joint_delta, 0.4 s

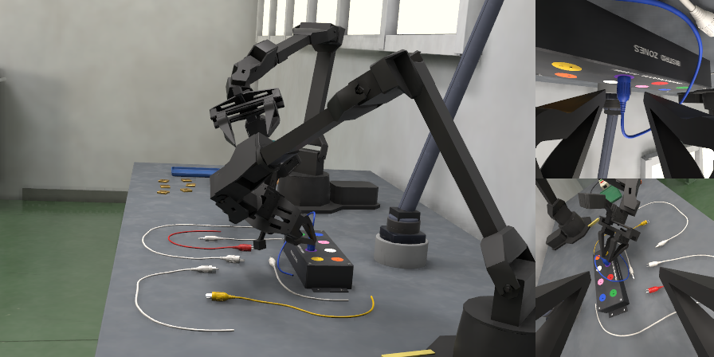R joints 39 -13 123 62 45 120, 278 -129 1062, 3 83 -56, 89 -28 -36, 66. L joints 46 34 92 55 88 -131, 215 66 920, -80 -36 -48, 40 -92 1, 37. Camera 575 1214 1245, -24 -95 -19, -97 23 6

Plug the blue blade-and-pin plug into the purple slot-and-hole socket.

L452473443479578551507
